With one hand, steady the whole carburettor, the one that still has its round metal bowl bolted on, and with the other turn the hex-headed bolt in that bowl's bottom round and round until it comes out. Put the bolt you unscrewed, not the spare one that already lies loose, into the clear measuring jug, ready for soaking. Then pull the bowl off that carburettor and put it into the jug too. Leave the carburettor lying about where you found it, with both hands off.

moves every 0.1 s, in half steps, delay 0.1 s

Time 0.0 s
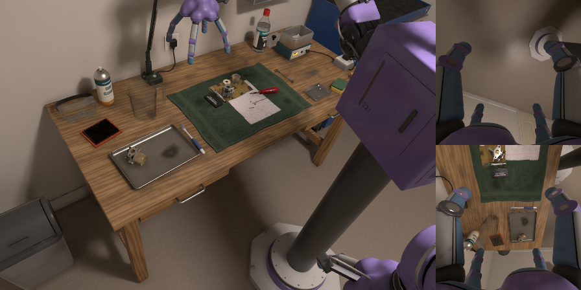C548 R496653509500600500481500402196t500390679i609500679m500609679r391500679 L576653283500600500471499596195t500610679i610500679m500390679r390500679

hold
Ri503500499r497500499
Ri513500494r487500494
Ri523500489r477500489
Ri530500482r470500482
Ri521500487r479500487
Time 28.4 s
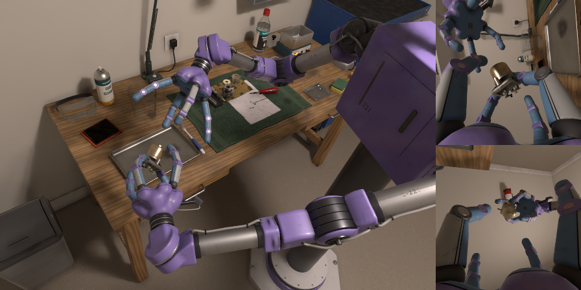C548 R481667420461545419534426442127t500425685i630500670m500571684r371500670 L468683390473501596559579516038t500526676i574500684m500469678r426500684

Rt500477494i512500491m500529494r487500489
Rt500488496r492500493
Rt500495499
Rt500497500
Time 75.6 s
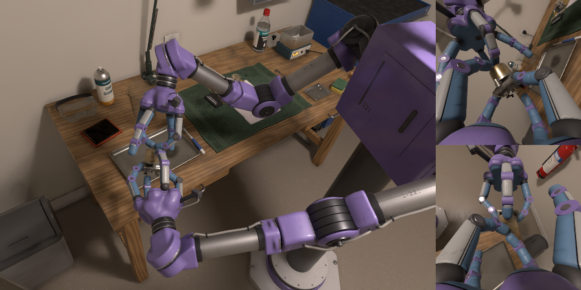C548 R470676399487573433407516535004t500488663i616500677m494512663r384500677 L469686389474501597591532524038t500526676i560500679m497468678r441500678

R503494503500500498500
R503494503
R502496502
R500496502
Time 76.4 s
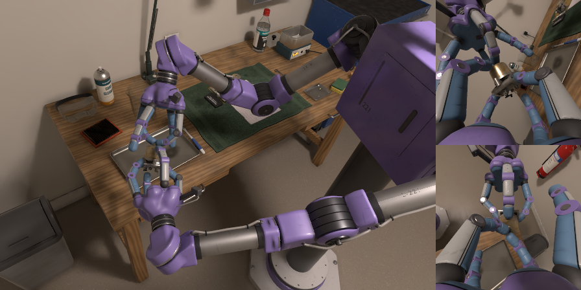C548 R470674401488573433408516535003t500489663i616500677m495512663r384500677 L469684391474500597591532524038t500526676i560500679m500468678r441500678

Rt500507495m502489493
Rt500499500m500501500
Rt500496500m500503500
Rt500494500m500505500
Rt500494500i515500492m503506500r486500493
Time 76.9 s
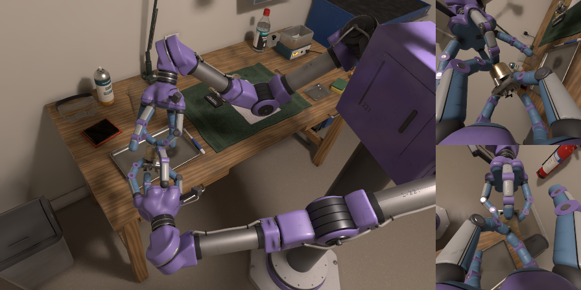C548 R470674401488573433408516535005t500488663i616500677m494513664r384500677 L469684391474500597592532524038t500526676i560500679m500468679r441500678

Ri517500491m504504499r479500489
Rt500499499i517500490m504502499r480500488
Ri516500489r487500490
Ri513500490r495500496
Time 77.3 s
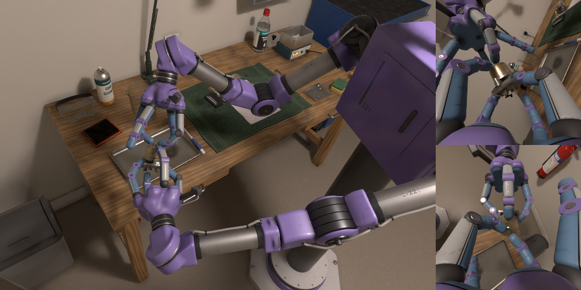C548 R470674401488573433408516535016t500482663i632500668m498518663r364500666 L469684391474500597592532524038t500526676i560500679m500468679r441500678

Rm501500500r495500496
Ri503500497r494500495
Ri504500496r495500496
R500498502r495500496
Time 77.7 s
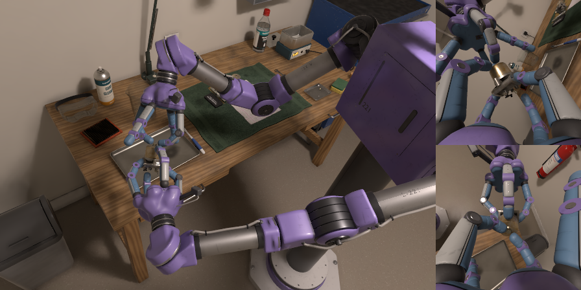C548 R470674401488573433408516535016t500482663i642500661m500518663r360500663 L469684391474500597592532524038t500526676i560500679m500468679r441500678

R501496504r495500496
R501496504498508492500i503500497
R500496502496518482500
R500498502496530474500
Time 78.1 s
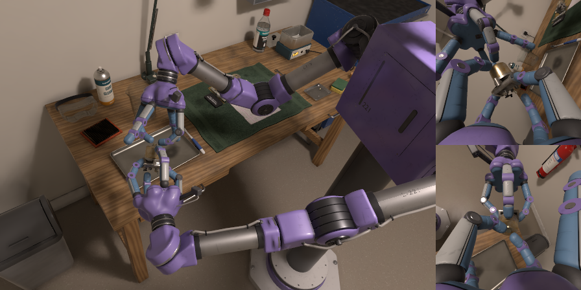C548 R470674401488573433409518537016t500482663i642500661m500518663r355500659 L469684391474500597592532524038t500526676i560500679m500468679r441500678

R500498502495536468500i503500497
R502498500495534468500
R500498502496528472500i503500497
R500498500496522480500i503500497
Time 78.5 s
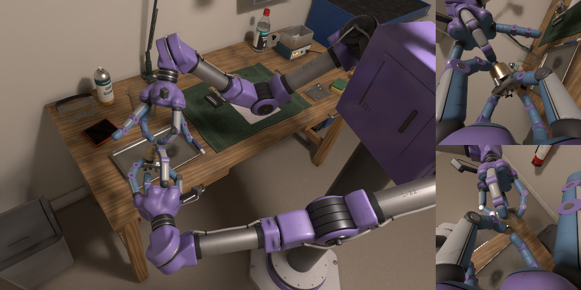C548 R470673402488573433426538555016t500482663i640500663m500518663r354500658 L469684391474500597592532524038t500526676i560500679m500468679r441500678

R500498502497516486500i503500497
R500500500498512490500i503500497
R500500500498508492500
hold
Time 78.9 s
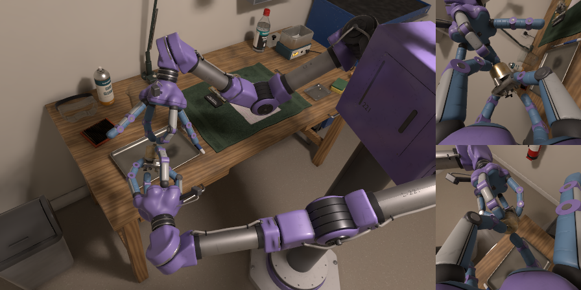C548 R470673402487573433439548563016t500482663i638500665m500518663r354500658 L469684391474500597592532524038t500526676i560500679m500468679r441500678

hold
Ri506500495
hold
hold
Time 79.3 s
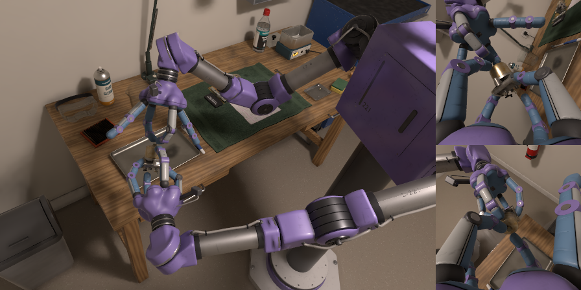C548 R470673402488573433441549564016t500482663i637500665m500518663r354500658 L469684391474500597592532524038t500526676i560500679m500468679r441500678

Ri505500496
Ri505500496
Ri505500496
Ri504500496
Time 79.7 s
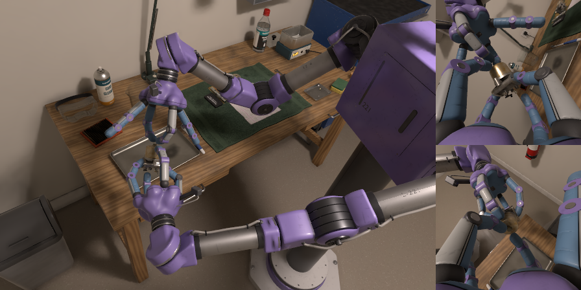C548 R470673402488573433441549564016t500482663i642500661m500518663r354500658 L469684391474500597592532524038t500526676i560500679m500468679r441500678

hold
Ri503500497
Ri505500496
hold
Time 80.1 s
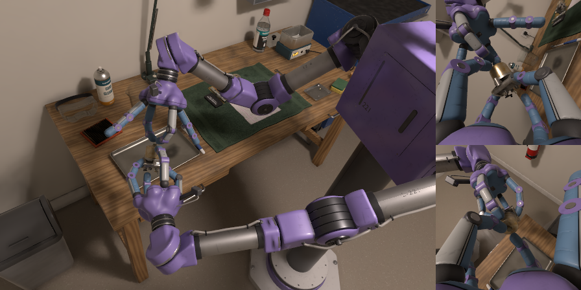C548 R470673402488573433441549564016t500482663i643500661m500518663r354500658 L469684391474500597592532524038t500526676i560500679m500468679r441500678

Ri502500498
hold
hold
hold
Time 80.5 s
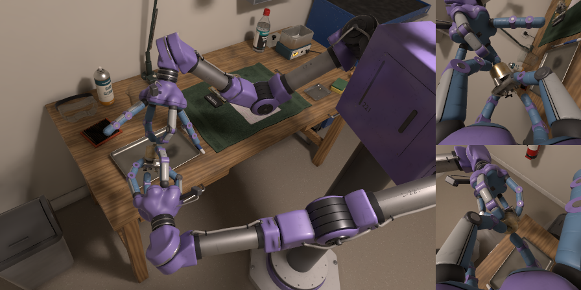C548 R470673402488573433441549564016t500482663i646500657m500518663r354500658 L469684391474500597592532524038t500526676i560500679m500468679r441500678

hold
hold
hold
hold
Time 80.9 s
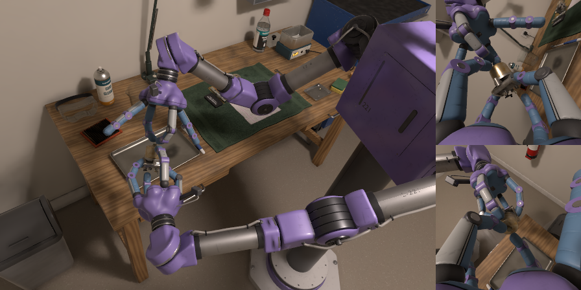C548 R470673402488573433441549564016t500482663i646500657m500518663r354500658 L469684391474500597592532524038t500526676i560500679m500468679r441500678

hold
hold
hold
hold
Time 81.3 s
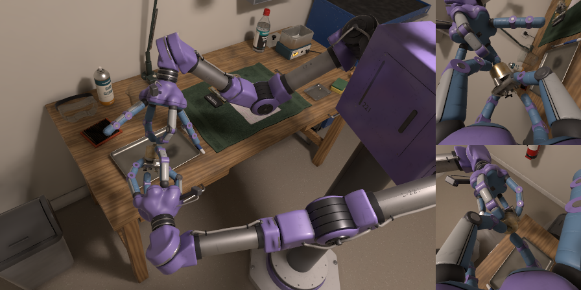C548 R470673402488573433441549564016t500482663i646500657m500518663r354500658 L469684391474500597592532524038t500526676i560500679m500468679r441500678

hold
hold
hold
hold
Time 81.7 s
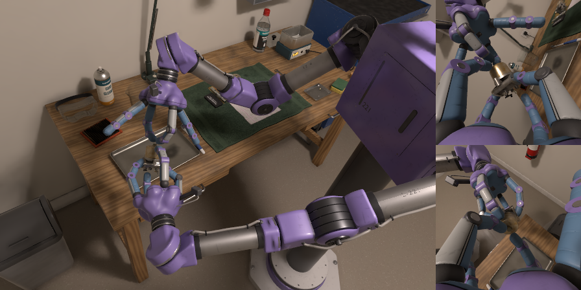C548 R470673402488573433441549564016t500482663i646500657m500518663r354500658 L469684391474500597592532524038t500526676i560500679m500468679r441500678

hold
hold
hold
hold
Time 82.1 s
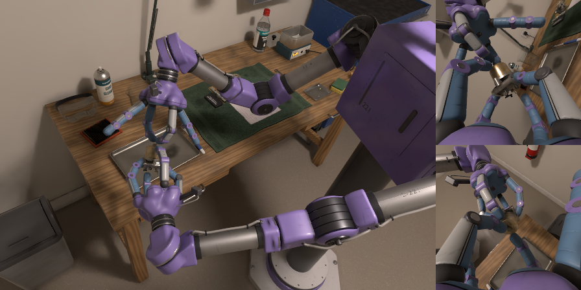C548 R470673402488573433441549564016t500482663i646500657m500518663r354500658 L469684391474500597592532524038t500526676i560500679m500468679r441500678

hold
hold
hold
hold
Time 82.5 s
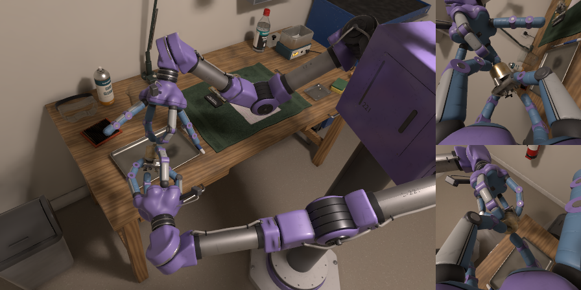C548 R470673402488573433441549564016t500482663i646500657m500518663r354500658 L469684391474500597592532524038t500526676i560500679m500468679r441500678

hold
hold
hold
hold
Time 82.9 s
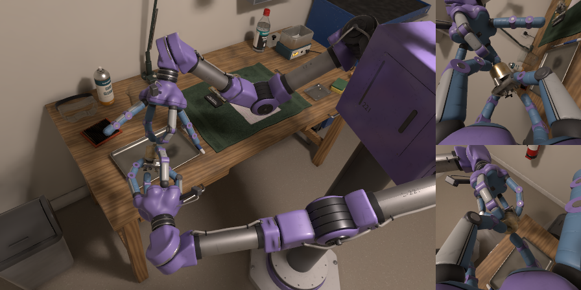C548 R470673402488573433441549564016t500482663i646500657m500518663r354500658 L469684391474500597592532524038t500526676i560500679m500468679r441500678

hold
hold
hold
hold
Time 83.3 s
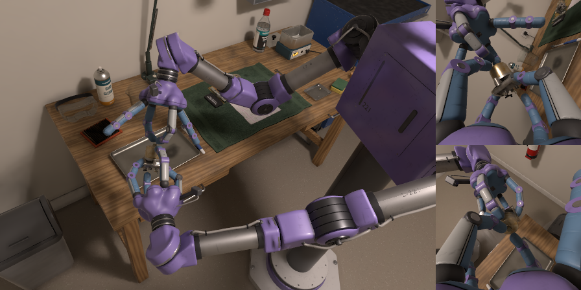C548 R470673402488573433441549564016t500482663i646500657m500518663r354500658 L469684391474500597592532524038t500526676i560500679m500468679r441500678

hold
hold
hold
hold
hold
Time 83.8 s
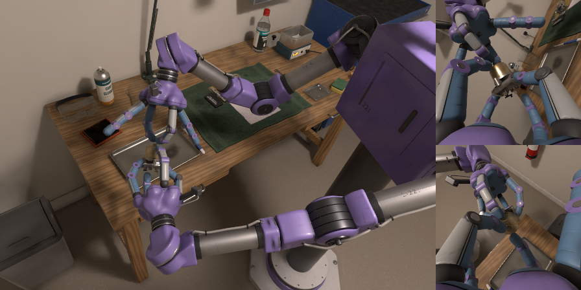C548 R470673402488573433441549564016t500482663i646500657m500518663r354500658 L469684391474500597592532524038t500526676i560500679m500468679r441500678

hold
R500502498497504497500
R497506497496508491500
R498510498496508491500
R498508498496506493500
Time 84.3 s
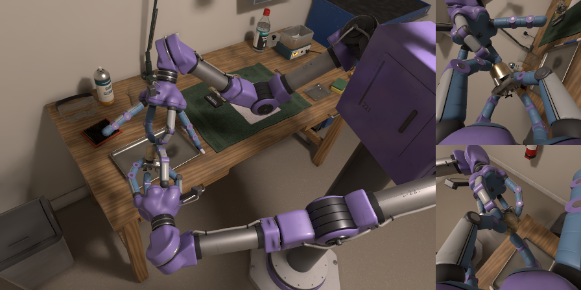C548 R470674401488572432445553565016t500482663i646500657m500518663r354500658 L469684391474500597592532524038t500526676i560500679m500468679r441500678

hold
hold
R500500500500500498500
hold
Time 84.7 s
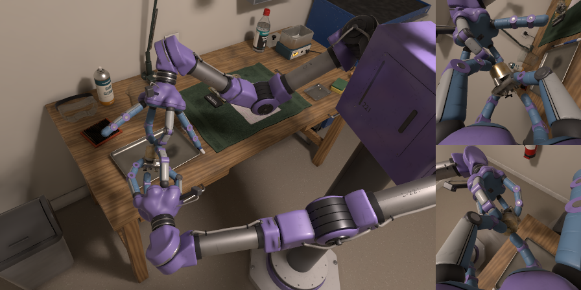C548 R470675401489571431448555565016t500482663i646500657m500518663r354500658 L469684391474500597592532524038t500526676i560500679m500468679r441500678

R500500500500500500500
hold
hold
hold
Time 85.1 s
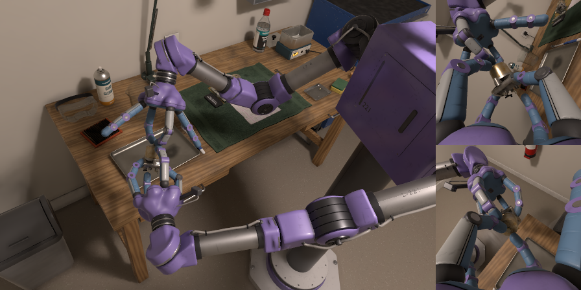C548 R470675401489571431448555565016t500482663i646500657m500518663r354500658 L469684391474500597592532524038t500526676i560500679m500468679r441500678

hold
hold
Rt500505500m500495500
hold
Rt500505500m500495500
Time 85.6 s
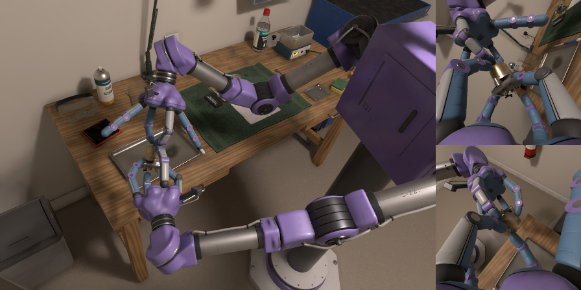C548 R470675401489571431448555565014t500483663i646500657m500517663r354500658 L469684391474500597592532524038t500526676i560500679m500468679r441500678

Rt500505500m500495500
Rt500505500m500495500
Rt500500499m500499499
Rt500508492i496500503m500486488r503500502
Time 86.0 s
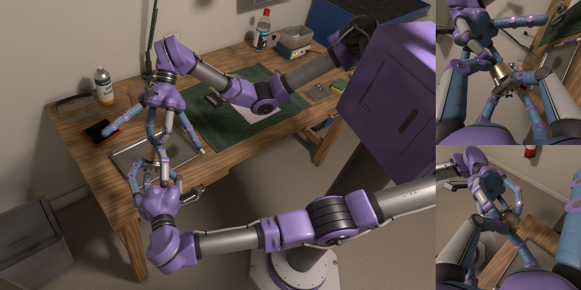C548 R470675401489571431448555565004t500489664i646500657m500512664r354500658 L469684391474500597592532524038t500526676i560500679m500468679r441500678

Rt500517484i493500506m500474475r506500505
Rt500523477i492500506m500467465r508500506
Ri492500506r508500506
Rt500524478i492500506r508500506
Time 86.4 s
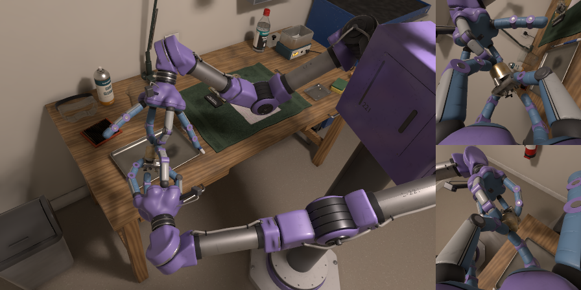C548 R470675401489571431448555565004t500488663i640500662m500512663r360500662 L469684391474500597592532524038t500526676i560500679m500468679r441500678

Ri492500505r508500505
R500500500501494506500i492500505r508500505
R500500500502490510500t500523477i492500505r508500505
R500502500501486514500i492500505m501466464r508500505
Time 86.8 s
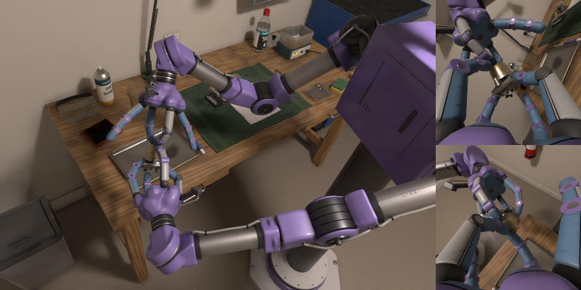C548 R470675401489571431446554564004t500489664i630500669m500512664r370500669 L469684391475500597592532524038t500526676i560500679m500468679r441500678

R500502500502484516500i491500505r509500505
R500502500504484516500i491500504r509500504
R500500500504484516500
R502500500501484514500
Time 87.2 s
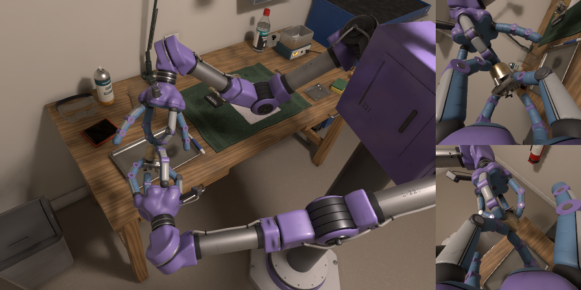C548 R470675401489571431433546558003t500489663i619500675m498512663r380500675 L469684391475500597592532524038t500526676i560500679m500468679r441500678

R500502500501486512500
R500502500502490510500
R500502500502494508500
hold
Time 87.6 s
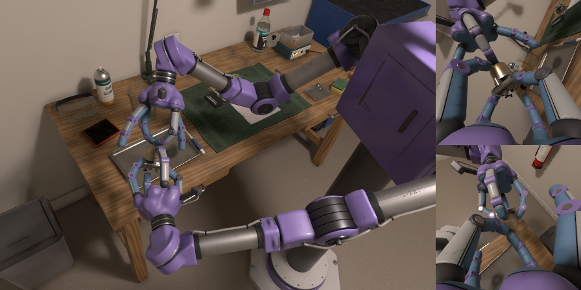C548 R470675401489571431423539552003t500489663i616500676m497512663r383500676 L469684391475500597592532524038t500526676i560500679m500468679r441500678

Ri499500501m505467465r501500501
hold
hold
R500500500500496502500
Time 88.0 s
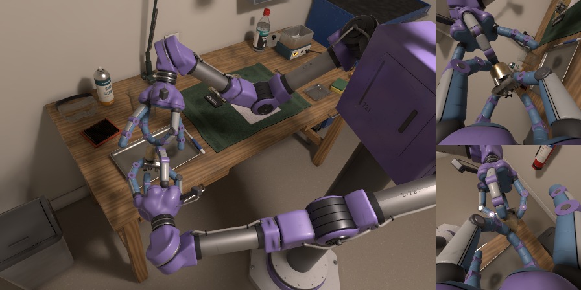C548 R470675401489571431422537551003t500489663i616500677m497512663r384500677 L469684391474500597591532524038t500526676i560500679m500468679r441500678

R500500500501494506500
R500502500501494506500
R502502500501494506500
hold
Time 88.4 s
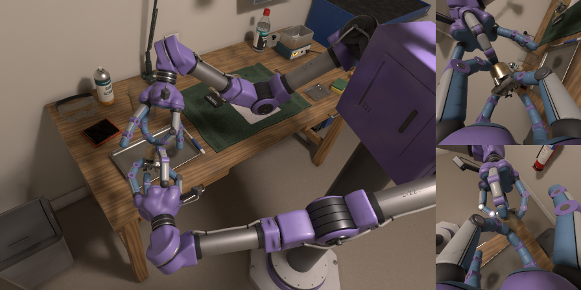C548 R470675401489571431420535548003t500489663i615500677m497512663r384500677 L469684391474500597591533524038t500526676i560500679m501468679r441500678

hold
Rt499522477m506467464
hold
hold
R500504498
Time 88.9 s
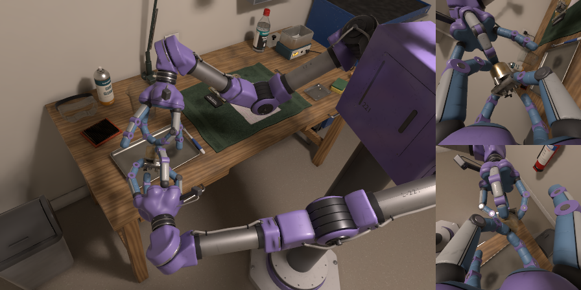C548 R470675401489571431419534548003t500489663i615500677m497512663r384500677 L469684391474500597591533525038t500526676i560500679m501468679r441500678

R499506496500498502500t499522477
R501508494t499522478m507466464
R501510494500496502500t499522478
R500512492t499522478
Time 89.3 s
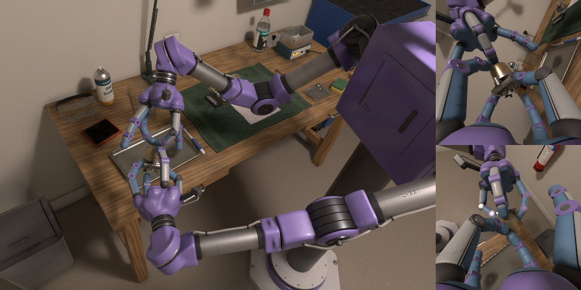C548 R470675401489571431418533548003t500489663i615500677m497512663r384500677 L469685390474500597591533525038t500526676i560500679m501468679r441500678

R500514492500498502500t499522478
R501512494500498502500t498522478
Rt498522478
Rt498522478
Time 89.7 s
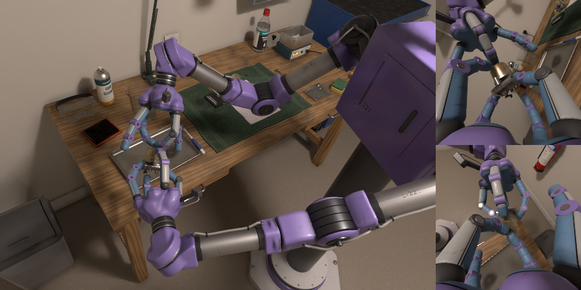C548 R470676400489571431418532547003t500489663i615500677m497512663r384500677 L469685390474500596591533525038t500526676i560500679m500468679r441500678

Rt498522478
Rt499522478m508466464
Rt498522478
R503508493t498522478
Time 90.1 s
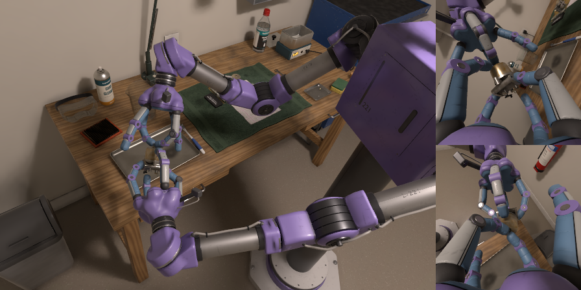C548 R470676401489571431418532547003t500489663i615500677m497512663r384500677 L469685390474501596591533525038t500526676i560500679m500468679r441500678

R502510491500498502500t498522478
R502512489t498522479
R502516489500496502500t498522479
R501518487t498522479
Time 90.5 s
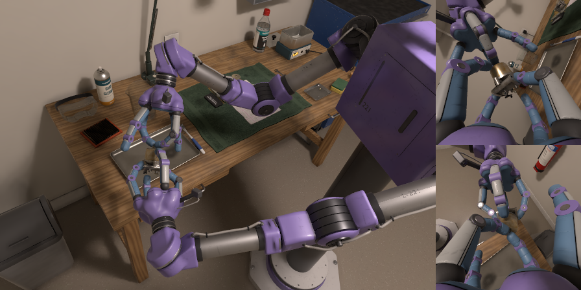C548 R470676400489571431417531546003t500489663i615500677m497512663r384500677 L469686389474501596591533525038t500526676i560500679m500468679r441500678

R501518487500496502500t498522479
R501518485501496504500m502466465
R501518487501496504500
R502518489498496502500
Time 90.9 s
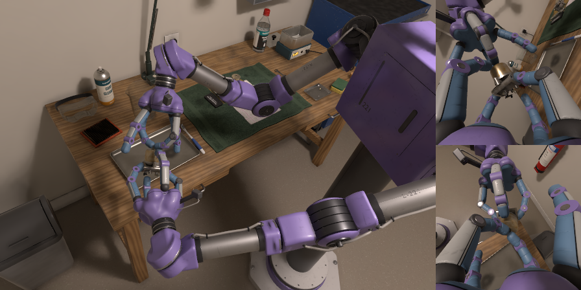C548 R469677399488572431416529545003t500489662i615500677m497512663r384500677 L469686389473501596591533525038t500526676i560500679m499468679r441500678

R502516489498496502500
hold
hold
hold
R504516489501494504500
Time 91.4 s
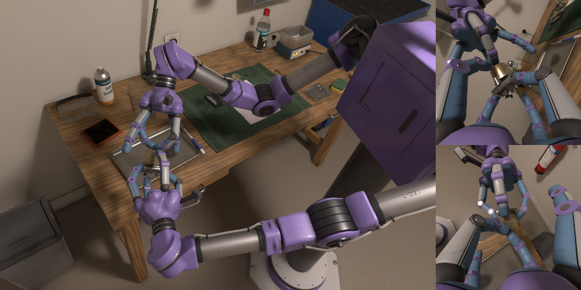C548 R469677399488571431415528544004t500489662i615500677m497512663r384500677 L469686389473501596591532525038t500526675i560500679m499468679r441500678

R504514489502490508500
R502514489502488510500
R502516489503486512500
R502516489501484514500
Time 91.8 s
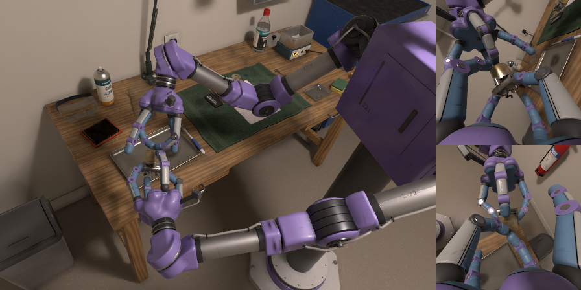C548 R469677399488571431411524539004t500489663i615500677m497513664r384500677 L469686389473501596591533525038t500526675i560500679m499468679r441500678

R502514489502482516500
R502512491502480518500
R502512491504480518500
R502512491502486510500
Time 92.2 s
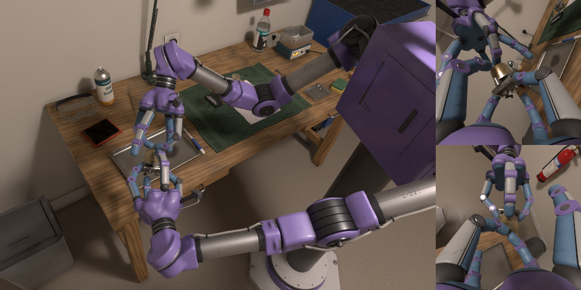C548 R469678399488571431405512529004t500489662i615500677m497513664r384500677 L469686389474501596591532525038t500526675i560500679m498468679r441500678

hold
hold
R503508493500500498500 Li499500500
R503504495500502498500
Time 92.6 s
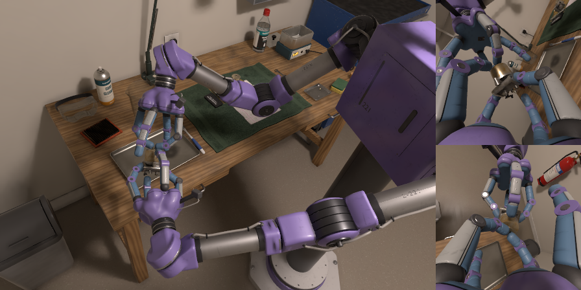C548 R469678400489571431403507523004t500489662i615500677m496513664r384500677 L469686389474501596591532525038t500526675i560500679m498468679r441500678

R503500497500502498500
R502498500
R502494502
R502494502
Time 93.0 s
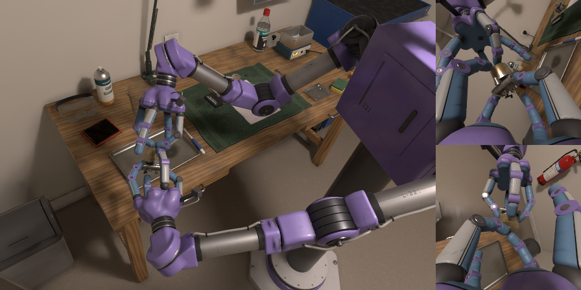C548 R470676400488572431403508525004t500489663i615500677m496513664r384500677 L469685390474500597591532524038t500526675i560500679m499468679r441500678

R502494502
R500494502
hold
hold
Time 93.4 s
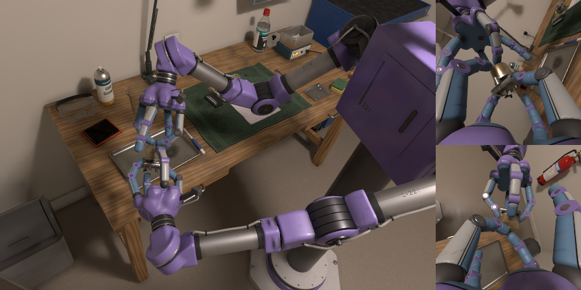C548 R470675401488572431403508525004t500489663i615500677m497513664r384500677 L469684390474500597591532524038t500526675i560500679m500468679r441500678

hold
Rt500512490m502480484
Rt500500499m500499500
Rt500498500m500502500
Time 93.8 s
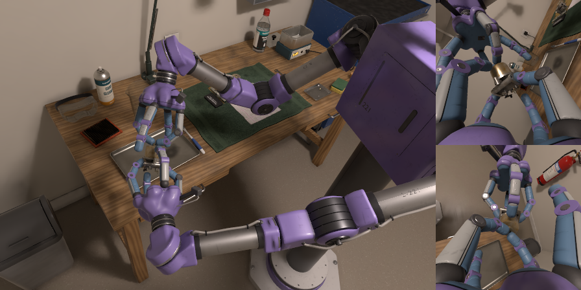C548 R470675401489572431403508525004t500489663i615500677m496513664r384500677 L469684391474499597591532525038t500526675i560500679m500468679r441500678

Rt500495500m500504500
Rt500493500i509500496m502507499r491500496
Ri519500490m503505499r481500490
Ri522500486m503502499r481500489
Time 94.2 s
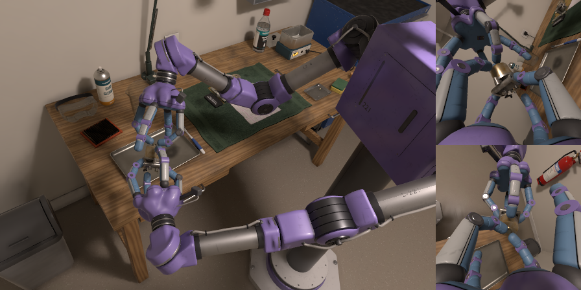C548 R470675401489571431403508524015t500483663i621500675m497518664r379500675 L469684391474500597592532524038t500526675i560500679m500468679r441500678

Ri518500487r485500490
Ri512500491r489500491
Ri507500494r491500492
Ri504500497
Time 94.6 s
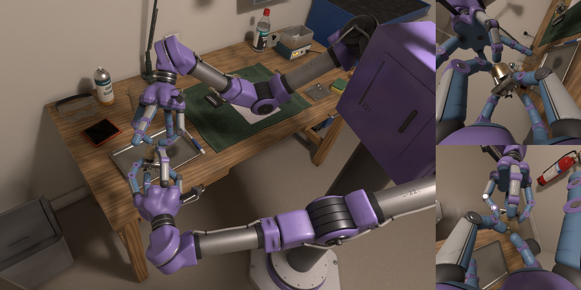C548 R470675401489571431403508524017t500482663i643500660m500519663r360500662 L469684391474500597592532524038t500526675i560500679m500468679r441500678

Rr496500497
hold
hold
R500500500499504494500
